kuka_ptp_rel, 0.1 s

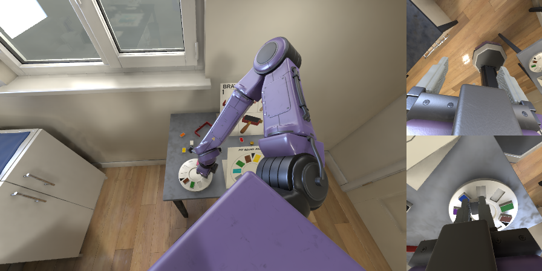R joints 122 45 15 137 53 47 55, 298 -242 58, 0 0 -100, -35 94 0, 18. L joints 170 -4 -13 99 31 -85 10, 468 310 437, 0 0 -100, 0 -100 0, 94. Torso joints 789. Base. Head -42 54. Camera 105 -49 736, 44 -39 -81, -67 -74 0

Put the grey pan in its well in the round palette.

R: PTP_REL {A1 -1.05, A2 0.02, A3 0.38, A4 0.21, A5 -1.57, A6 0.47, A7 1.61}
R: GRIP(14.2)
